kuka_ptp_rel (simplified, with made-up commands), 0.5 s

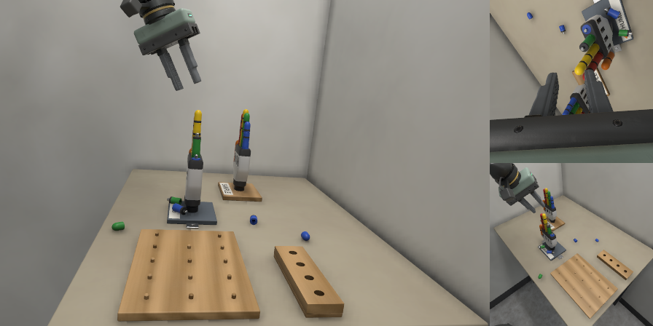R joints -72 34 -83 107 -134 -47 86, 575 75 281, 44 -4 -89, -82 37 -43, 30. Torso joints 498. Base. Camera 577 -678 281, 17 96 -20, 98 -15 10

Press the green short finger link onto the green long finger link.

PTP_REL {A1 -7.89, A2 0.41, A3 3.12, A4 10.01, A5 -5.95, A6 16.86, A7 -24.51}
